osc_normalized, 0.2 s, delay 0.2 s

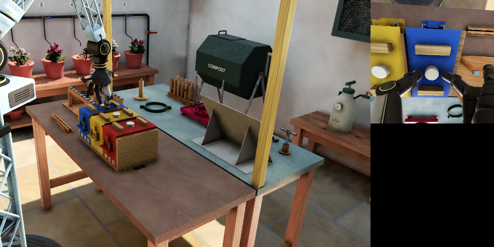R 565 -205 196, 7 -2 -100, 61 79 2, 46, tips 0 -36 175, 30 119 162, 0 34 178, -30 117 163. Base. Camera -967 -970 832, 90 20 -40, 25 -97 7

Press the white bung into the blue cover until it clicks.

[0.051, 0.063, 0.034, 0.016, 0.042, 0.000, 0.40, 0.000, 0.000, 0.000, 0.000, 0.000, 0.000, 0.000, 0.000, 0.000, 0.000, 0.000, 0.000, 0.000, 0.000, 0.000]
